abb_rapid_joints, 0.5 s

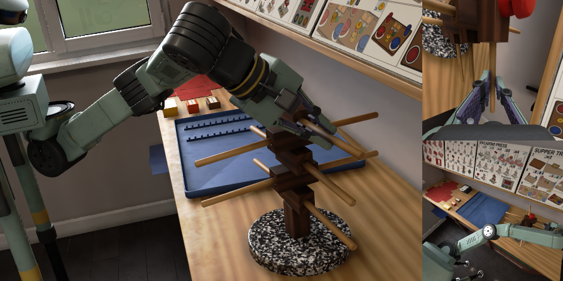R joints 39 119 90 44 116 106 14, 675 -538 283, 70 7 -71, 71 6 70, 11. Torso joints 587. Base. Camera 384 -1121 564, 19 90 -39, 96 -26 -13
MoveAbsJ [38.7,119.1,90.2,44.0,115.8,105.7,14.0], vmax, fine, tool0;
g_MoveTo 10.7;
Set_torso [586.7];
Set_base [0.0,0.0,0.0];

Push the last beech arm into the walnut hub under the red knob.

MoveAbsJ [35.3,119.6,89.0,49.2,114.6,106.9,12.3], vmax, fine, tool0;
g_MoveTo 0.0;
Set_base [0.0,0.1,0.0];
